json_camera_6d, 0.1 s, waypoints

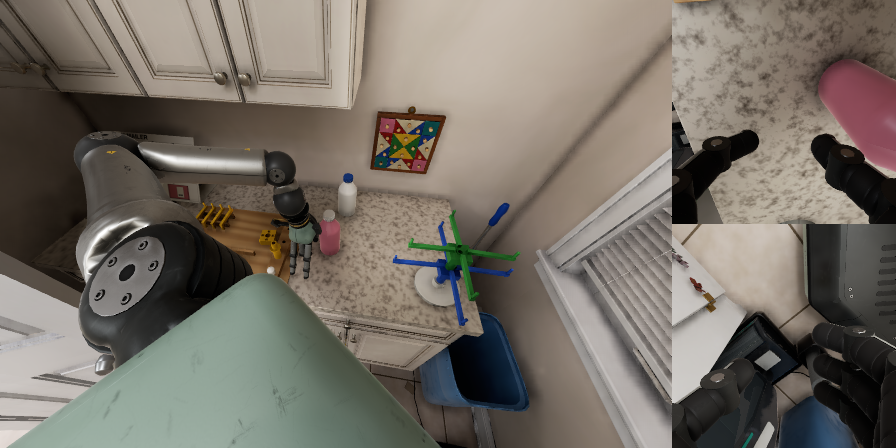R 239 964 620, -1 68 74, -71 -52 47, 40, tips 0 -30 145, 23 28 146, 0 28 146, -23 28 146. L -77 70 722, 14 55 82, 30 -82 49, 35, tips 0 28 145, 23 -101 130, 0 -25 146, -23 -103 129. Base. Head 45 48. Camera 1664, 0 -67 -74
{"right": {"position": [0.239, 0.964, 0.620], "rotation": [-0.702, 0.522, -0.485, -0.712, -0.520, 0.472], "gripper": 0.040, "thumb": [0.000, -0.030, 0.145], "index": [0.023, 0.028, 0.146], "middle": [0.000, 0.028, 0.146], "ring": [-0.023, 0.028, 0.146]}, "left": {"position": [-0.077, 0.070, 0.722], "rotation": [-0.943, -0.180, 0.279, 0.302, -0.816, 0.493], "gripper": 0.035, "thumb": [0.000, 0.028, 0.145], "index": [0.023, -0.101, 0.130], "middle": [0.000, -0.025, 0.146], "ring": [-0.023, -0.103, 0.129]}, "base": [0.000, 0.000, 0.000], "head": [0.780, 0.838]}

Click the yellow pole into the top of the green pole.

{"right": {"position": [0.240, 0.964, 0.620], "rotation": [-0.704, 0.528, -0.475, -0.710, -0.523, 0.471], "gripper": 0.040, "thumb": [0.000, -0.030, 0.145], "index": [0.023, 0.028, 0.146], "middle": [0.000, 0.028, 0.146], "ring": [-0.023, 0.028, 0.146]}, "left": {"position": [-0.105, 0.066, 0.730], "rotation": [-0.967, -0.106, 0.233, 0.223, -0.798, 0.560], "gripper": 0.035, "thumb": [0.000, 0.027, 0.145], "index": [0.023, -0.103, 0.129], "middle": [0.000, -0.025, 0.146], "ring": [-0.023, -0.102, 0.130]}, "base": [-0.001, 0.000, 0.000], "head": [0.778, 0.838]}
